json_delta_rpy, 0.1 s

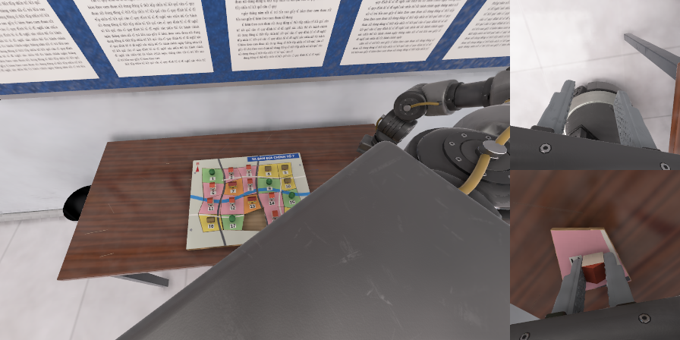R 216 -627 820, 1 0 -100, 93 38 1, 21. L 395 503 879, 0 0 -100, 60 -80 0, 44. Base. Head -37 57. Camera 106 -42 1471, 43 -32 -84, -60 -80 0

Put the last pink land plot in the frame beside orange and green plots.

{"right": {"position": {"x": 8.0, "y": 21.6, "z": 6.3}, "rotation": {"roll": 0.1, "pitch": -0.1, "yaw": -2.7}, "grip": 0.12}}
